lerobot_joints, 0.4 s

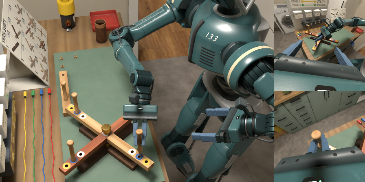R joints 71 2 -79 93 -130 52 28, 448 224 179, 33 73 -60, 91 -42 -2, 14. L joints -41 51 79 132 125 -74 142, 297 346 330, 64 -66 -39, -75 -66 -11, 110. Torso joints 438. Base. Camera 770 1023 1221, -27 -68 -69, -93 37 0
{"right_j1.pos": 70.7, "right_j2.pos": 2.3, "right_j3.pos": -78.5, "right_j4.pos": 92.9, "right_j5.pos": -130.3, "right_j6.pos": 52.0, "right_j7.pos": 27.8, "right_grip.pos": 13, "left_j1.pos": -40.7, "left_j2.pos": 51.2, "left_j3.pos": 79.2, "left_j4.pos": 132.0, "left_j5.pos": 125.3, "left_j6.pos": -74.4, "left_j7.pos": 142.0, "left_grip.pos": 100, "t1.pos": 437.5, "forward.pos": 0.0, "left.pos": 0.0, "turn_left.pos": 0.0}

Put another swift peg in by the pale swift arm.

{"right_j1.pos": 69.8, "right_j2.pos": 1.6, "right_j3.pos": -79.3, "right_j4.pos": 91.4, "right_j5.pos": -131.4, "right_j6.pos": 50.9, "right_j7.pos": 27.2, "right_grip.pos": 0, "left_j1.pos": -40.7, "left_j2.pos": 51.2, "left_j3.pos": 79.2, "left_j4.pos": 132.0, "left_j5.pos": 125.3, "left_j6.pos": -74.4, "left_j7.pos": 142.0, "left_grip.pos": 100, "t1.pos": 437.5, "forward.pos": -0.2, "left.pos": 0.0, "turn_left.pos": 0.0}
